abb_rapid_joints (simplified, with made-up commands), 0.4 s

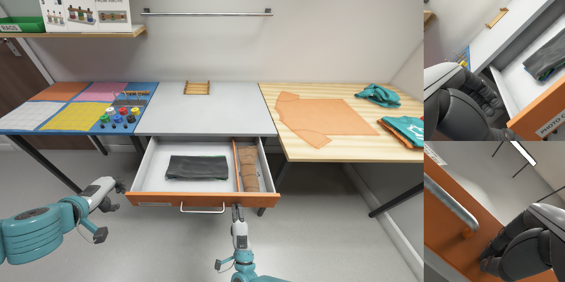R joints 23 10 -83 52 -100 -91 139, 442 -88 669, 96 0 -28, 28 0 96, 0, tips 15 41 124, 21 50 125, 4 49 125. L joints 45 80 -73 143 2 -62 86, 409 285 816, 21 0 -98, -98 1 -21, 30, tips 15 -25 124, 21 -69 125, 4 -70 125. Torso joints 236. Base. Head 0 45. Camera 179 0 1293, 71 0 -71, 0 -100 0
T_ROB_R: MoveAbsJ [23.2,10.2,-83.4,51.9,-99.7,-91.3,138.5], v10, fine, tool0;
T_ROB_R: g_MoveTo 0.0;
T_ROB_R: Set_thumb [14.8,40.6,124.3];
T_ROB_R: Set_index [20.9,50.3,125.2];
T_ROB_R: Set_middle [4.0,48.9,124.8];
T_ROB_L: MoveAbsJ [45.5,80.4,-73.4,142.9,2.1,-61.8,85.9], v10, fine, tool0;
T_ROB_L: g_MoveTo 29.6;
T_ROB_L: Set_thumb [15.0,-24.5,124.4];
T_ROB_L: Set_index [21.3,-68.8,124.9];
T_ROB_L: Set_middle [4.1,-69.5,125.2];
Set_torso [236.1];
Set_base [0.0,0.0,0.0];
Set_head [0.1,45.0];

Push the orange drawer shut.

T_ROB_R: MoveAbsJ [23.3,10.1,-83.4,51.7,-99.7,-91.2,138.6], v30, fine, tool0;
T_ROB_R: Set_thumb [15.0,44.3,123.3];
T_ROB_R: Set_index [21.3,48.0,124.3];
T_ROB_R: Set_middle [4.1,48.6,124.6];
T_ROB_L: g_MoveTo 29.7;
T_ROB_L: Set_thumb [15.2,-24.1,124.3];
T_ROB_L: Set_index [21.3,-69.0,124.7];
T_ROB_L: Set_middle [4.1,-69.6,125.2];
Set_base [10.1,0.0,0.0];
Set_head [0.1,44.9];
